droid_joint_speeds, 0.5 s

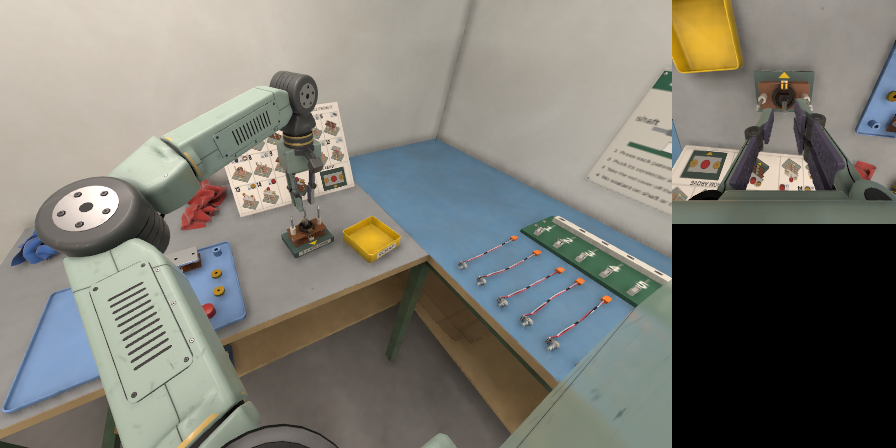R joints -17 108 81 83 73 101 110, 722 -246 948, 0 0 -100, -3 100 0, 26. Torso joints 581. Base. Camera 228 -44 1319, 65 -39 -65, -52 -86 0

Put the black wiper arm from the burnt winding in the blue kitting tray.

[-0.04, -0.14, 0.11, 0.15, 0.12, -0.15, -0.05, 0.78, 0.000, 0.000, 0.000, 0.000]
